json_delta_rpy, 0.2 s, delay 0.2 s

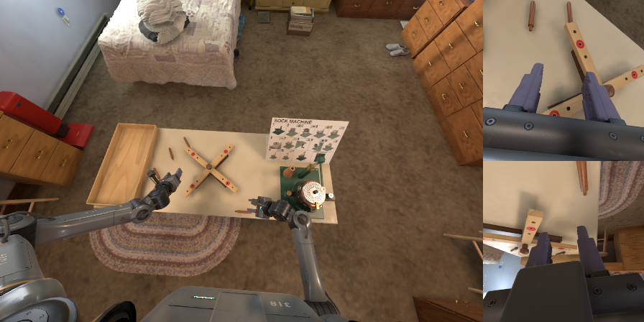R 310 -40 150, 15 56 -81, -99 9 -12, 36. L 437 368 206, 71 12 -69, 36 -91 21, 52. Base. Camera 216 4 1013, 36 2 -93, 7 -100 0

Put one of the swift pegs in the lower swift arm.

{"right": {"position": {"x": -6.5, "y": 5.6, "z": -24.8}, "rotation": {"roll": -0.6, "pitch": 1.4, "yaw": 1.2}}}
